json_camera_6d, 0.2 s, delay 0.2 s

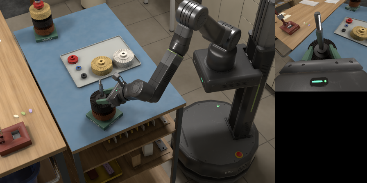R -153 23 1714, -74 13 66, 41 -68 60, 56. Base. Camera 1428, -2 -67 -74
{"arm": {"position": [-0.153, 0.023, 1.714], "rotation": [-0.523, -0.720, -0.457, 0.415, -0.683, 0.601], "gripper": 0.056}, "base": [0.000, 0.000, 0.000]}

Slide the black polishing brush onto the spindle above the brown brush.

{"arm": {"position": [-0.128, 0.019, 1.702], "rotation": [-0.524, -0.719, -0.456, 0.415, -0.683, 0.601], "gripper": 0.056}, "base": [0.000, 0.000, 0.000]}
